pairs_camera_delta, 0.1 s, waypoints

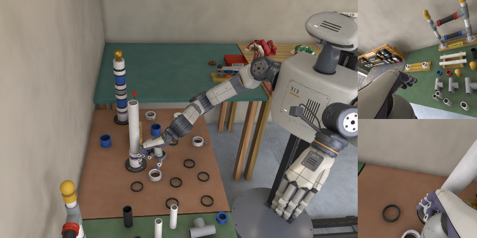R -123 187 1286, -15 93 34, -95 -23 22, 41, tips 15 9 124, 15 85 125, 6 44 74, -10 41 66, -22 39 60. L 273 188 766, -5 79 61, 73 -38 56, 96, tips 15 12 123, 21 -106 124, 4 -106 125, -13 -107 122, -28 -104 102. Camera 1015, 5 -79 -61

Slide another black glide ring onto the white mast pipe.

R: position x=-30 y=+34 z=-12 rotation rx=+2.7 ry=+0.4 rz=-0.7 grip=-1 thumb thumb_x=+0 thumb_y=+1 thumb_z=+0 middle middle_x=+0 middle_y=+0 middle_z=-1 ring ring_x=+0 ring_y=+0 ring_z=-1 little little_x=+0 little_y=+1 little_z=-1 | L: position x=+0 y=+0 z=+0 rotation rx=+0.0 ry=+0.0 rz=+0.1
